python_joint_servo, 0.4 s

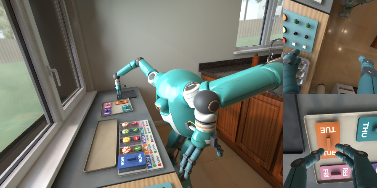R joints 65 120 -80 84 125 -61 -108, 315 -669 76, 0 3 -100, 15 99 3, 27, tips 0 -23 145, 12 22 147, -12 22 146. L joints 90 143 -73 130 -66 79 -168, 252 483 192, -1 2 -100, -100 -5 1, 126, tips 0 83 141, 12 -82 142, -12 -82 142. Torso joints 409. Base. Camera 551 765 604, -30 -89 -34, -93 35 -9
right.servo_j([1.127, 2.094, -1.397, 1.469, 2.187, -1.072, -1.881])
right.gripper.move(0.027)
right.move_thumb(0.000, -0.023, 0.145)
right.move_index(0.012, 0.022, 0.147)
right.move_middle(-0.012, 0.022, 0.146)
left.servo_j([1.575, 2.499, -1.272, 2.274, -1.152, 1.371, -2.928])
left.gripper.move(0.126)
left.move_thumb(0.000, 0.083, 0.141)
left.move_index(0.012, -0.082, 0.142)
left.move_middle(-0.012, -0.082, 0.142)
torso.move(0.409)
base.move(0.000, 0.000, 0.000)

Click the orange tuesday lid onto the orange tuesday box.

right.servo_j([1.121, 2.092, -1.413, 1.477, 2.195, -1.040, -1.897])
right.gripper.move(0.028)
right.move_thumb(0.000, -0.023, 0.146)
right.move_index(0.012, 0.022, 0.146)
left.move_index(0.012, -0.083, 0.141)
left.move_middle(-0.012, -0.083, 0.142)
